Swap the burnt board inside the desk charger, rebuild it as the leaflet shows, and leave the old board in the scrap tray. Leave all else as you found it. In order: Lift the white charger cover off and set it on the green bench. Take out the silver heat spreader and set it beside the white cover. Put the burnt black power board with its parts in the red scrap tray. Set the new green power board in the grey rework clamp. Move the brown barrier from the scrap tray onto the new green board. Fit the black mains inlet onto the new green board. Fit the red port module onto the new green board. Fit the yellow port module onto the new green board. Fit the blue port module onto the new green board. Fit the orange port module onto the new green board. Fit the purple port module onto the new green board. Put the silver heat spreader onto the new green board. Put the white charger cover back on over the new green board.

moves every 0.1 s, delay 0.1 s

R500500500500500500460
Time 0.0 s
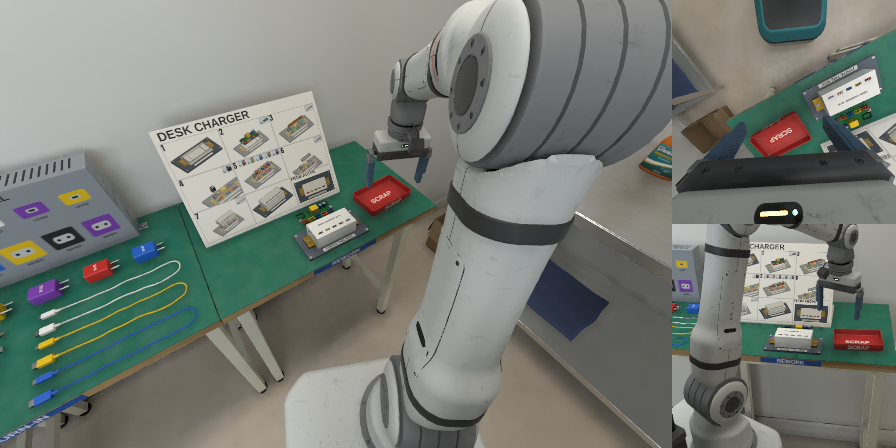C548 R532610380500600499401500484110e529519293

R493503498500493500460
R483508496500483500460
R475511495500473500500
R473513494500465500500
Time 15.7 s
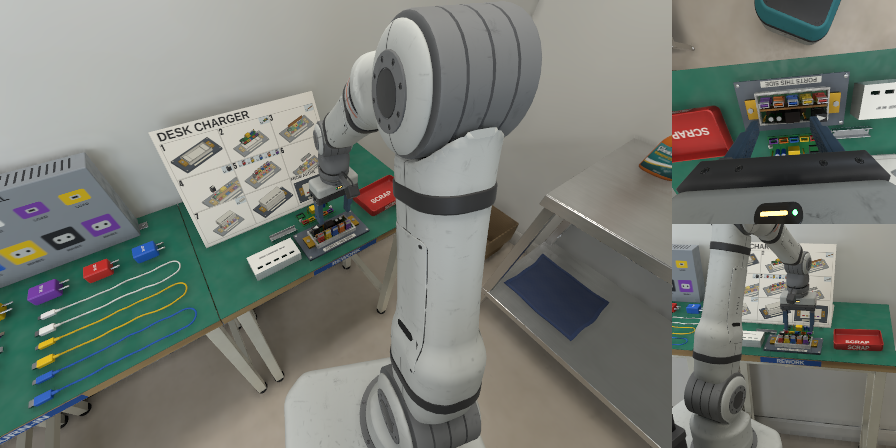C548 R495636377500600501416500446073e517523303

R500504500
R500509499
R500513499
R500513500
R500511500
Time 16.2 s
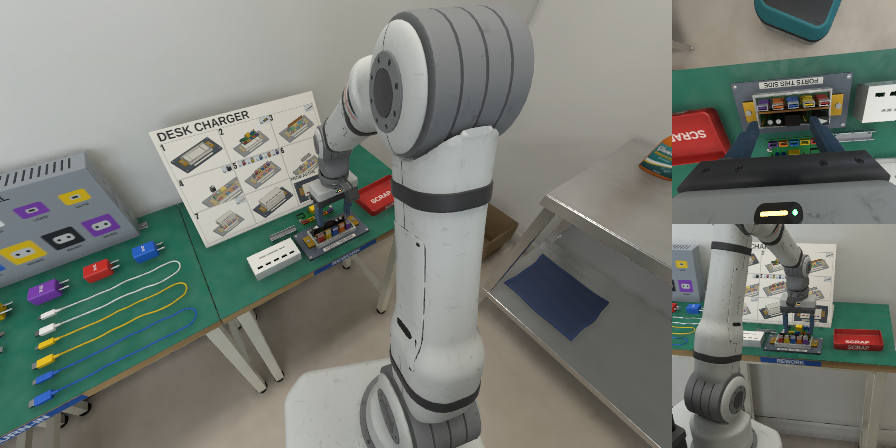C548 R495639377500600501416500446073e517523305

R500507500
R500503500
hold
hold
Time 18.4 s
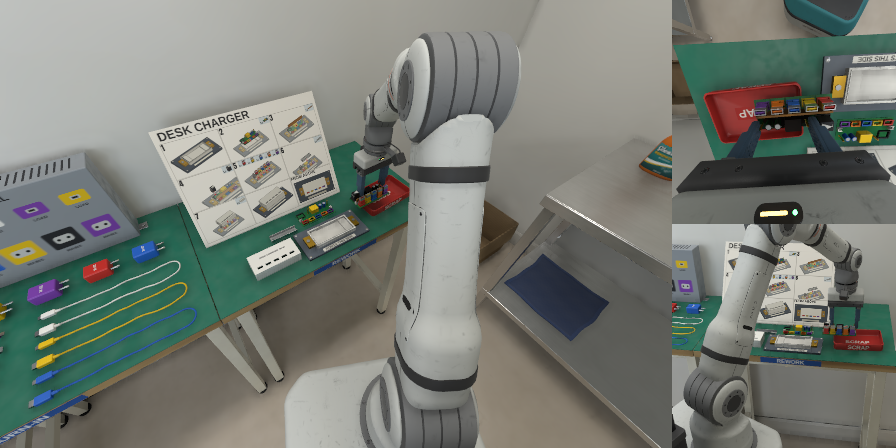C548 R524635405500600501418500442068e527531322

R520505518500499500500
R510506510
R503505504
R501502501
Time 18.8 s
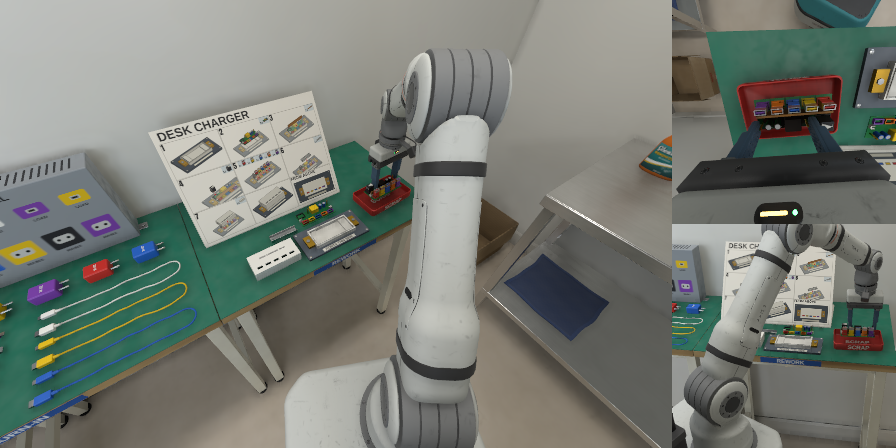C548 R534637413499600501420500441068e530536329

hold
hold
hold
R500504501
R500509501500501500500
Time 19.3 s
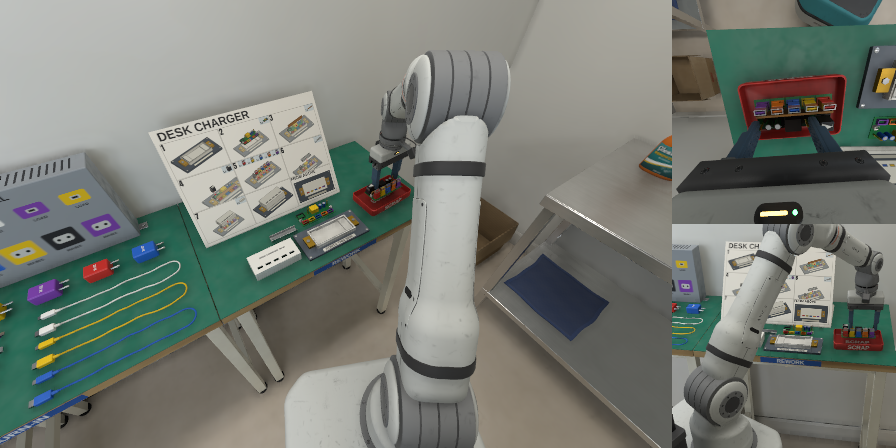C548 R534638414499600501419500441068e531537329

R500512501
R500513500
R500511500
R500509500
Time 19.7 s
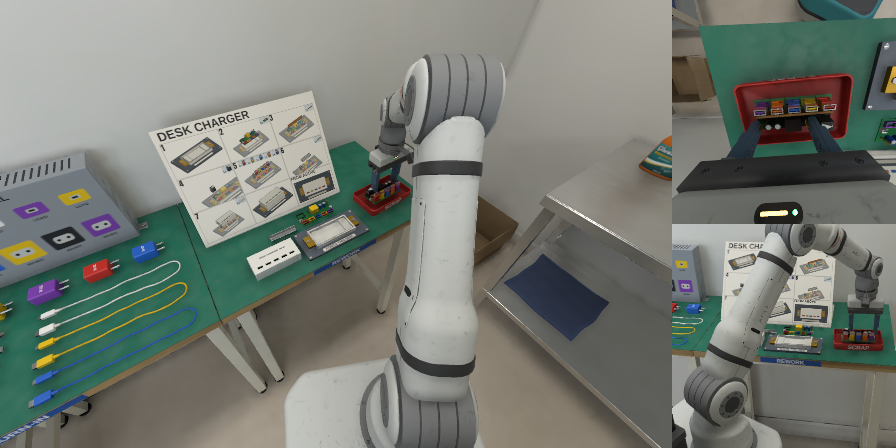C548 R534642414499600501419500441068e531538331

R500506500
R500505500
hold
hold
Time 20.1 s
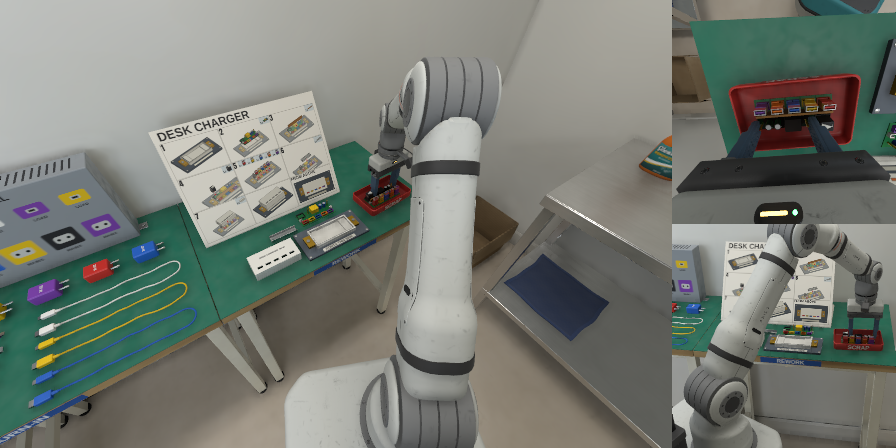C548 R534646414499600501419500441068e531539333

hold
R500500500500500500510
R500500500500500500505
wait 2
R500497499
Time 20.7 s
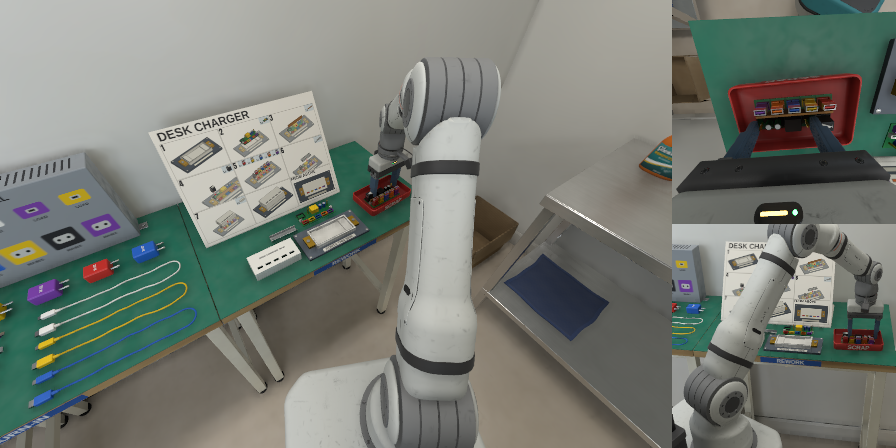C548 R534646414499600501419500441073e531540333

R500491499
R500486499
R500485500
R500489500
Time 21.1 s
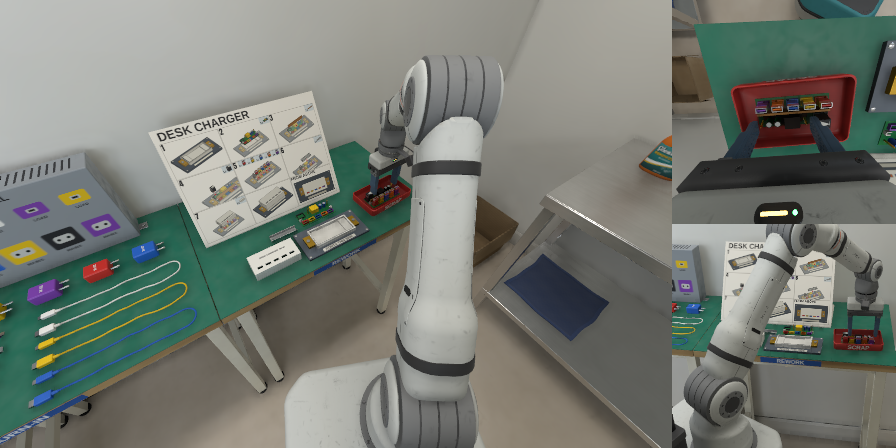C548 R534643414499600501419500441073e531538332

R500494500
hold
hold
hold
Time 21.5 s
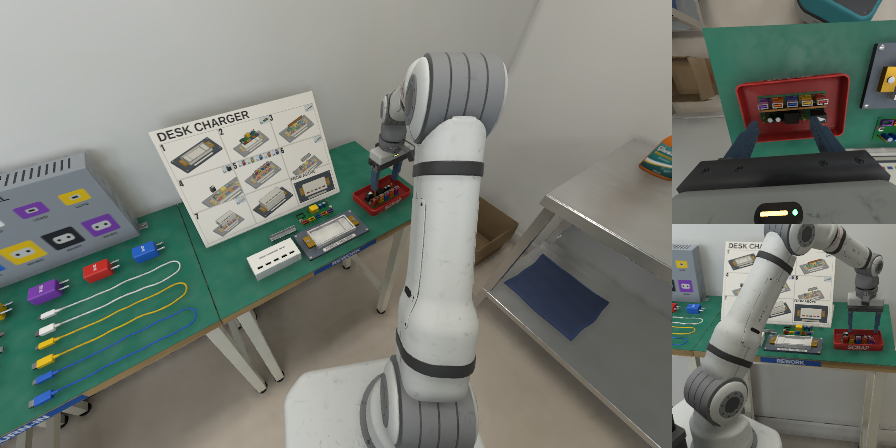C548 R534640414499600501419500441073e531538330

R489496496500501500506
R475492491
R459491485
R451495482
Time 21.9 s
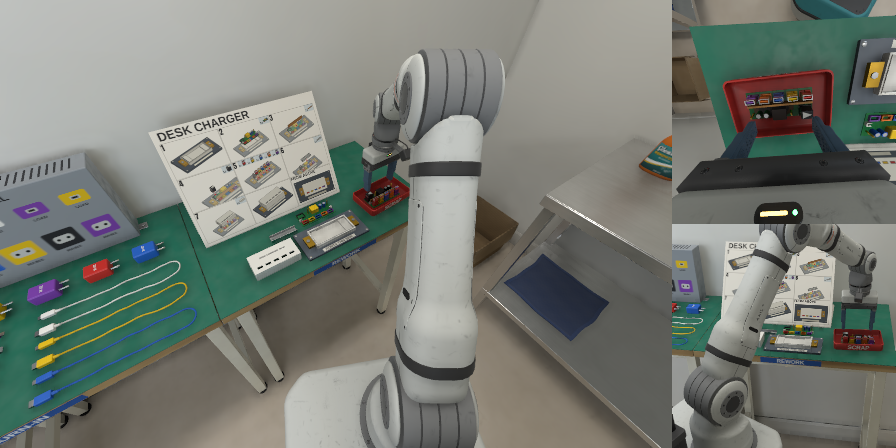C548 R527638412500600501418500442079e529536329

R446497480500501500500
R445497480
R446498480500501500500
R447499480
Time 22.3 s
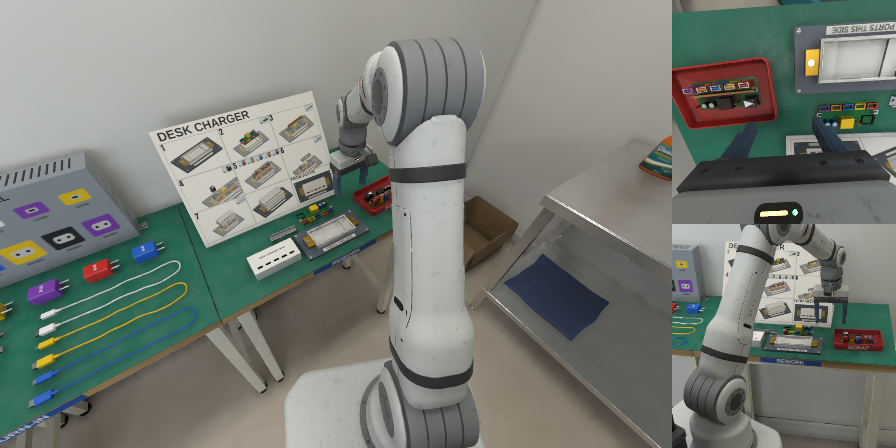C548 R504636404500600501418501443079e520532323

R450501482500501501500
R458504485
R473507490
R487509495
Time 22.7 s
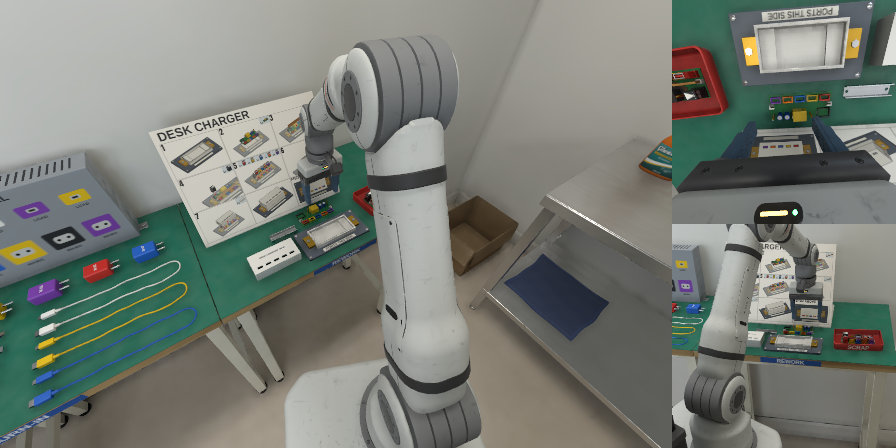C548 R485638397500600501417501444079e512531319

R497507499
hold
R500501500
hold
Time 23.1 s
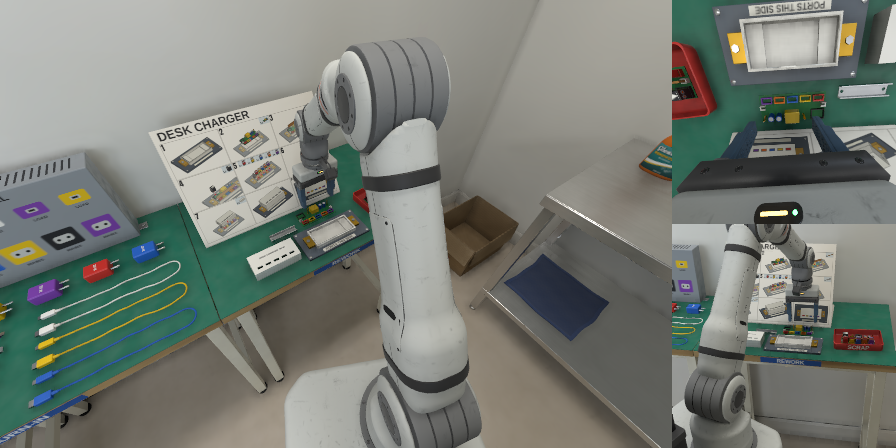C548 R483640396500600501417500444079e510532320

hold
hold
R500504500499501500500
R499509500499502500500
R499514500
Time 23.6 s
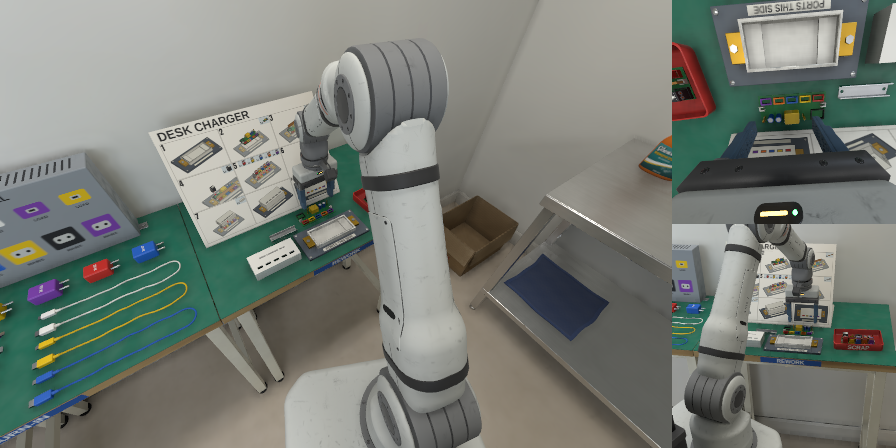C548 R483641396500600500417500445079e510532320

R500514500
R500511500
R500508500
R500504500
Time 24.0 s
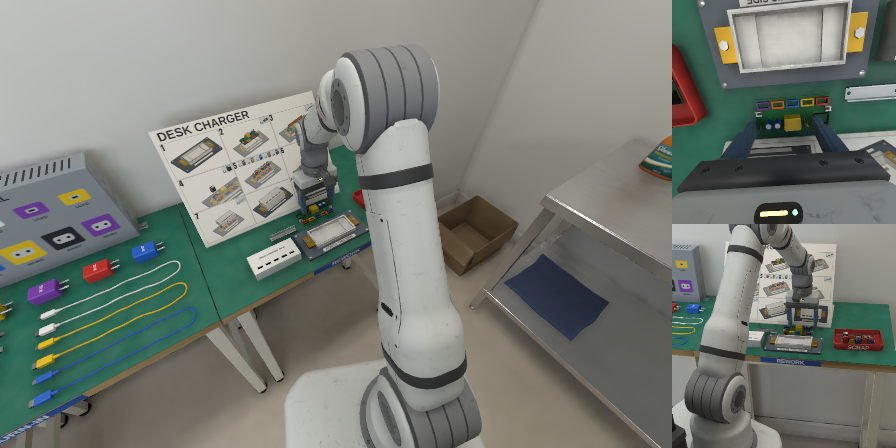C548 R483646396500600500416500445079e509534323

hold
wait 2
R500499500500500500460
R500500500500500500460
R500500500500500500460
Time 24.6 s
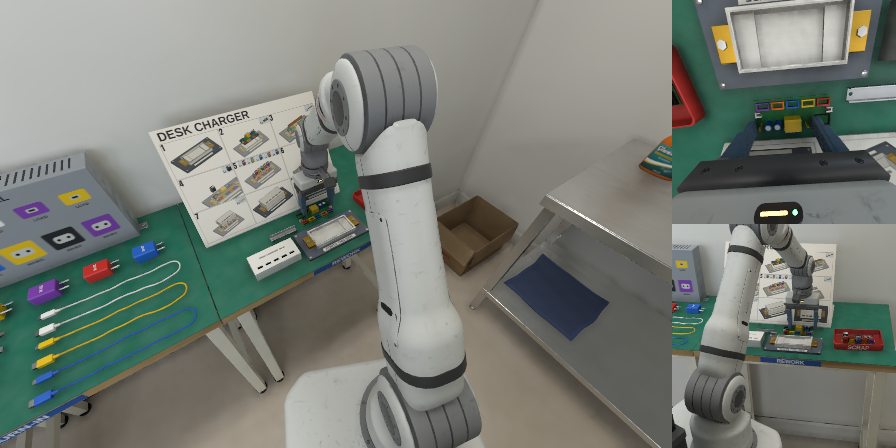C548 R483647396500600500416500445079e509535323

R500500500500500500460
R500500500500500500490
R500500500500500500490
R500496500500500500490
R500488499
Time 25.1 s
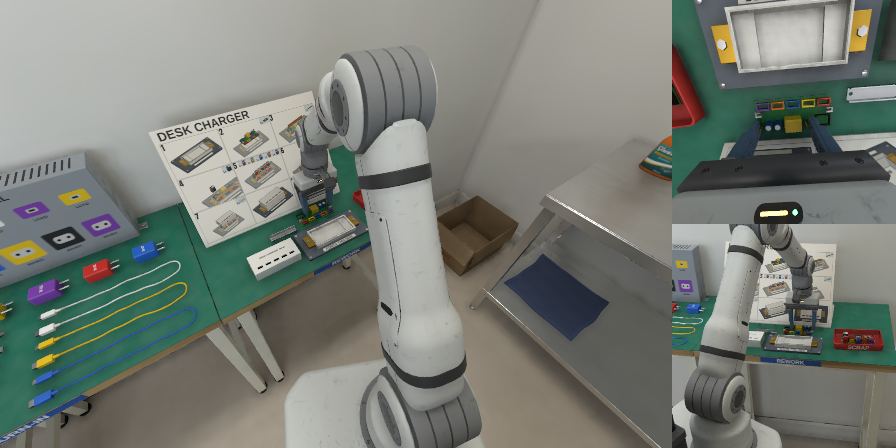C548 R483647396500600500416500445068e509535323

R502479496
R505471492
R511473482
R519482469500501500500
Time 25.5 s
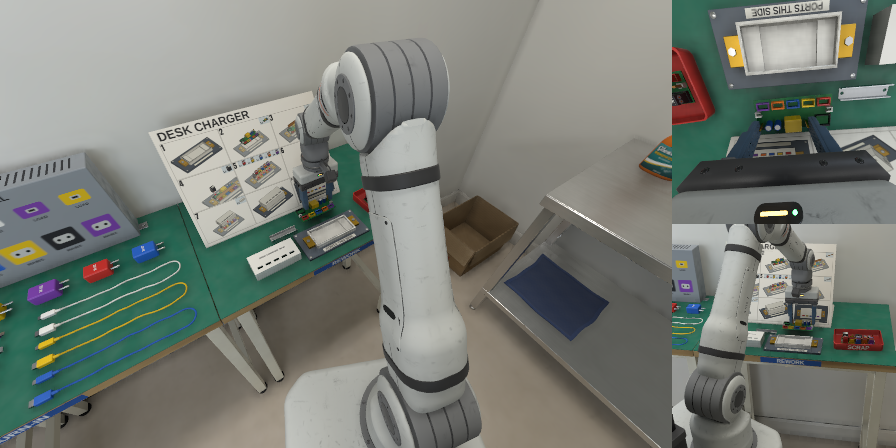C548 R484639395500600501416500445068e510531319

R524494463
R524503463
R518509472
R510511484
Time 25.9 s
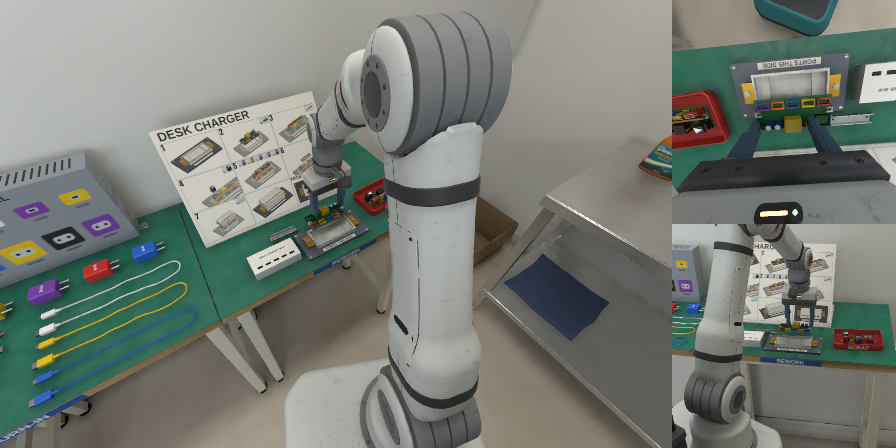C548 R493636381499600501416500446068e516524306

R504510495
R501507500
R500503500
hold
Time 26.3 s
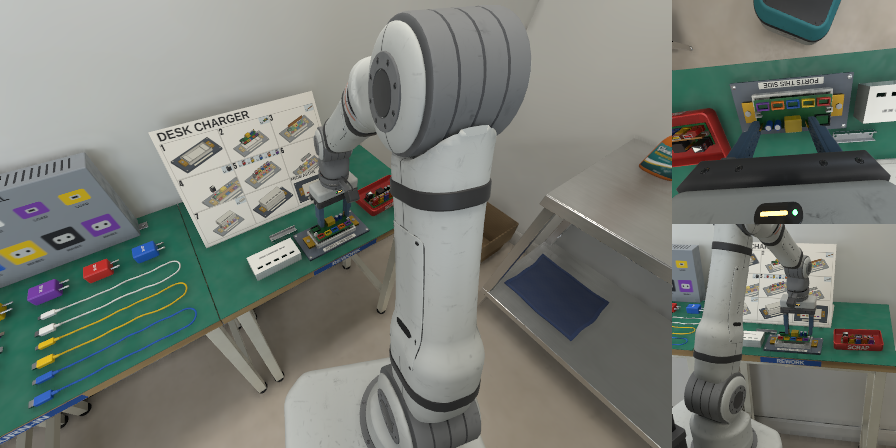C548 R495640377500600501416500446068e517523305

hold
hold
R500502500
R500505500
R500506500
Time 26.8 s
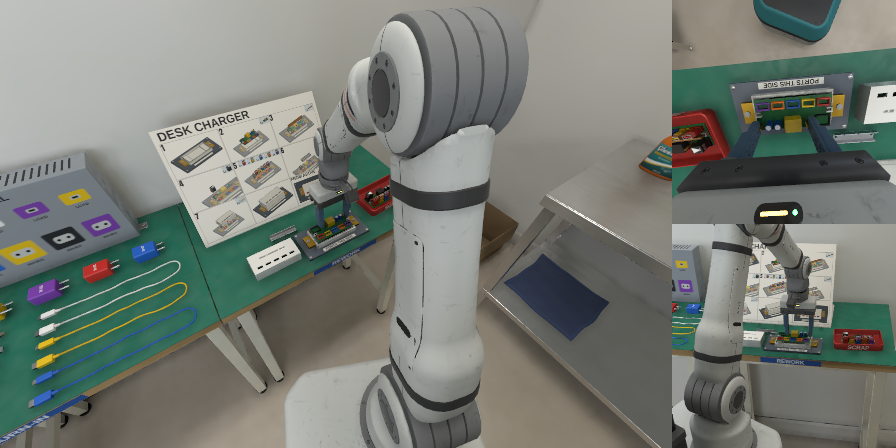C548 R495640377500600501416500446068e517524306

R500505500
R500505500
R500505500
hold
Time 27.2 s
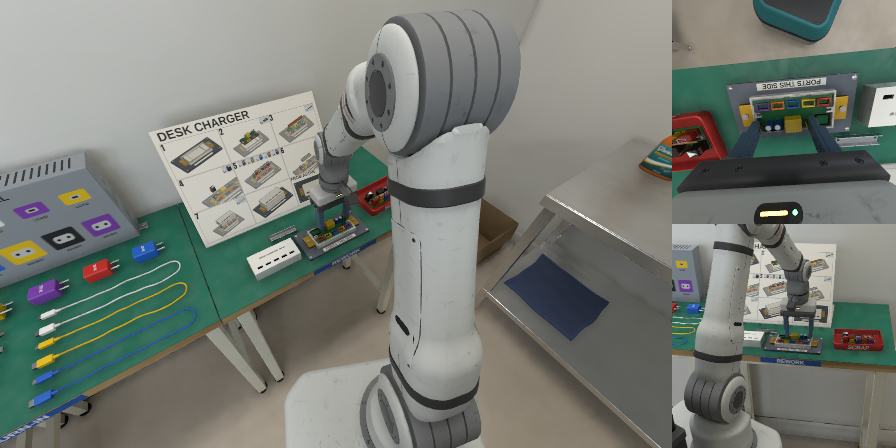C548 R495643377500600501416500446068e516524307

hold
R500501500500500500510
R500501500500500500508
hold
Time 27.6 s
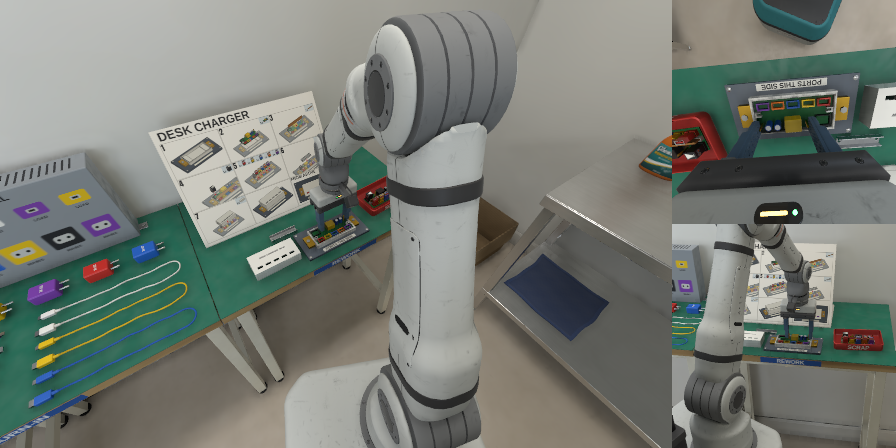C548 R495643377500600501416500446071e516524308

hold
R500498500
R500495500
R500492500
